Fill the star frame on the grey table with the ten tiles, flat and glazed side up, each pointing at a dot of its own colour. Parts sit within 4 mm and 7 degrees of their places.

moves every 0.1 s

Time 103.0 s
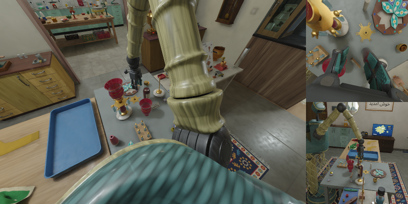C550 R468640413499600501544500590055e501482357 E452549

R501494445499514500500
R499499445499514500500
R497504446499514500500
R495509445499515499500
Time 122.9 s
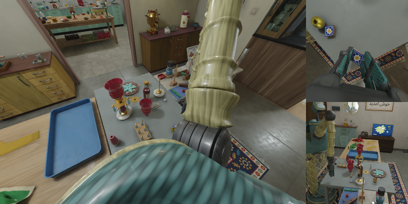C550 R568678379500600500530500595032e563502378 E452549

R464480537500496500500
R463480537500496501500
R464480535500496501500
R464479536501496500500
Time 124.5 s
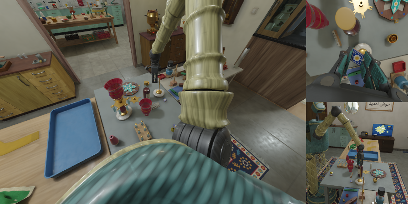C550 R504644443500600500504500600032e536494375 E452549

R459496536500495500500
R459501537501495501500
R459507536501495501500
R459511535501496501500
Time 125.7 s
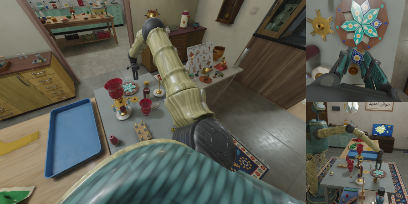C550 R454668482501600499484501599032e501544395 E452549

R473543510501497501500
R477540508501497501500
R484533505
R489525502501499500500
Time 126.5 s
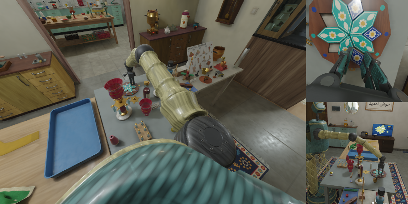C550 R442690486500600500480500598032e490570396 E452549

hold
hold
hold
R500502500
R501504500
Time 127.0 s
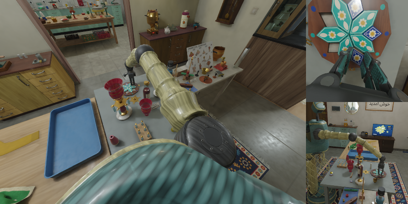C550 R442690487500600500480500598032e490571396 E452549

R501506500
R500505500
R499504499
R498504498
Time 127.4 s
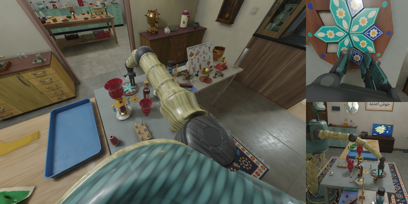C550 R442692487500600500480500598032e490573396 E452549

R499504498
R499504499
hold
hold
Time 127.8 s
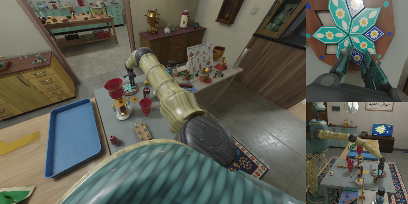C550 R442694486500600500480500598032e490574396 E452549

hold
R500501499500500500510
R500501499500500500508
hold
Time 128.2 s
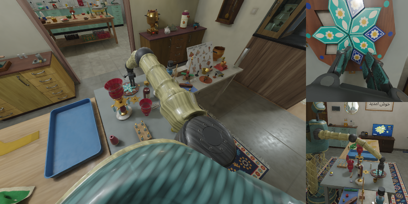C550 R442694486500600500480500598042e490574396 E452549

R500500500
hold
hold
hold
R500494499
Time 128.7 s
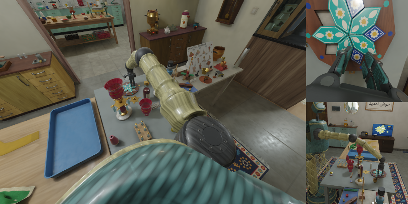C550 R442693486500600500480500598040e490574396 E452549

R500485499500501500500
R501473499500503500500
R503465498500505500500
R508456497500507500500
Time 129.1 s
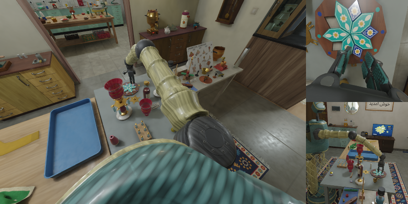C550 R443681486500600500485500599040e492564396 E452549

R515452494500508500500
R523452490500509500500
R530457485500510500500
R535462481499511500500
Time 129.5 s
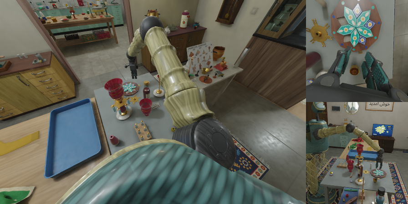C550 R454661481499600501499499600040e500540394 E452549

R538467477499512499500
R540471474499512499500
R541474472499513500500
R542477470499513500500
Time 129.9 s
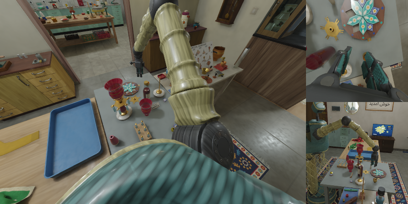C550 R472649470499600501518500598040e513518388 E452549

R542480468499513499500
R541484467499514499500
R541486466500514499500
R542489464500514499500
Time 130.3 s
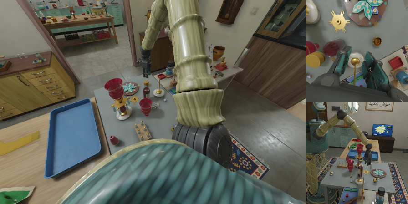C550 R490642456499600501537499593040e523501380 E452549

R542493463499515499500
R542497462499515499500
R540501463499515499500
R540505462499515500500
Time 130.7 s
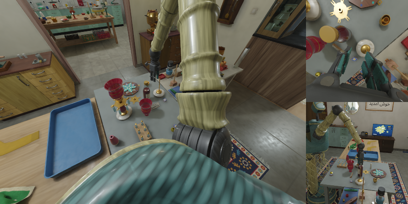C550 R508641440500600500557500582040e530490371 E452549

R539509462499514500500
R538513461499514499500
R537516461500515499500
R534519461500515499500
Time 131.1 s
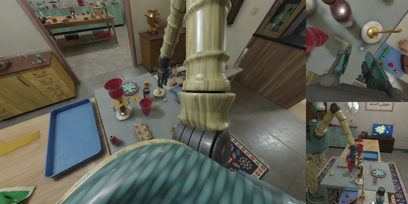C550 R524647423499600501574500567040e535485367 E452549

R533522461499514499500
R532525460499513500500
R530527460500514500500
R527528461500513499500
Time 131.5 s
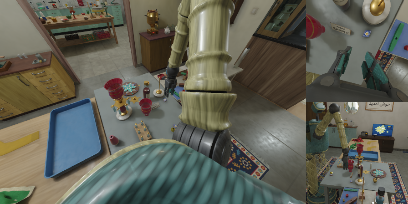C550 R537658406499600500587500550040e539486368 E452549

R524529461500513499500
R521531459500512500500
R519532459500512500500
R518532458499512500500
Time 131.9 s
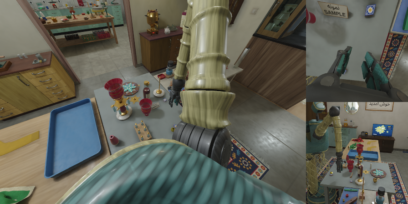C550 R547671388500600500594500533040e545494375 E452549

R515532456499511500500
R510531455500510500500
R507530453500510499500
R502525456500508499500
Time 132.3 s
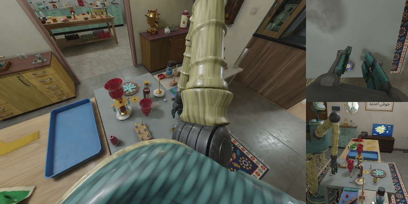C550 R551684368500600500598500518040e552507383 E452549

R499522460500507500500
R497519470500505500500
R497516481500503500500
R498512491
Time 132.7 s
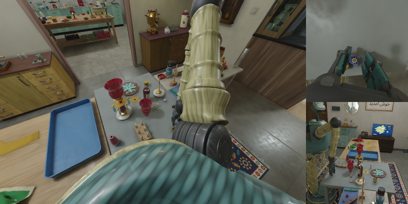C550 R550692357500600500599500512040e555519389 E452549

R499509497
R499505499
hold
hold
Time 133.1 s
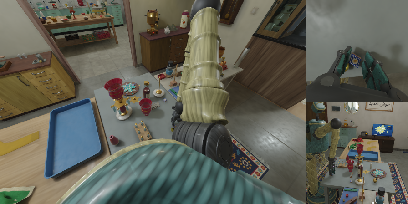C550 R550693357500600500599500512040e556522391 E452549

R499506500
R499511500
R500511500
R500507500
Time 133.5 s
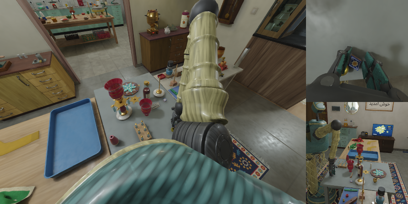C550 R550697357500600500599500512040e556525392 E452549

hold
R499501499
hold
hold
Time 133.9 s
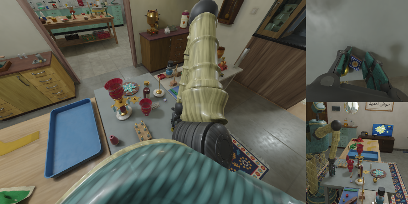C550 R550697357500600500599500512040e556526393 E452549

R500501500500500500485
hold
hold
hold
hold
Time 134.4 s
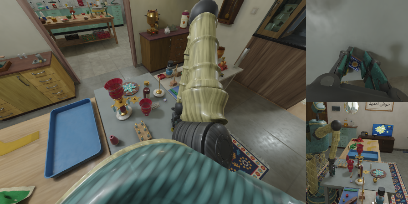C550 R550697357500600500599500512032e556526393 E452549

hold
R499494500500500500490
R499487500
R498479503
